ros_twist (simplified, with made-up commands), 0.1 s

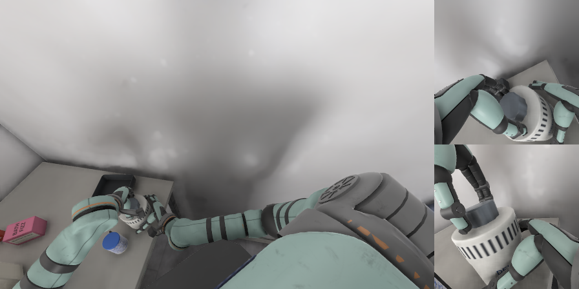R 410 61 827, 42 80 -42, 88 -47 0, 81, tips 12 -22 97, 18 100 97, 3 101 98. L 414 68 907, 0 1 -100, -97 23 1, 62, tips 13 -2 104, 18 -77 106, 3 -77 105. Base. Camera 83 -43 1460, 55 -38 -75, -54 -84 3

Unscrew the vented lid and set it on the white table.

right_twist: {linear: {x: 0.000, y: 0.000, z: 0.000}, angular: {x: 0.00, y: 0.00, z: 0.00}}
right_gripper: {position: 0.081}
right_thumb: {thumb_x: 0.000, thumb_y: 0.000, thumb_z: 0.000}
right_index: {index_x: 0.000, index_y: 0.000, index_z: 0.000}
right_middle: {middle_x: 0.000, middle_y: 0.000, middle_z: 0.000}
left_twist: {linear: {x: -0.004, y: 0.001, z: 0.004}, angular: {x: 0.01, y: 0.02, z: -2.03}}
left_gripper: {position: 0.062}
left_thumb: {thumb_x: 0.000, thumb_y: 0.000, thumb_z: 0.000}
left_index: {index_x: 0.000, index_y: 0.000, index_z: 0.000}
left_middle: {middle_x: 0.000, middle_y: 0.000, middle_z: 0.000}
cmd_vel: {linear: {x: 0.000, y: 0.000}, angular: {z: 0.00}}
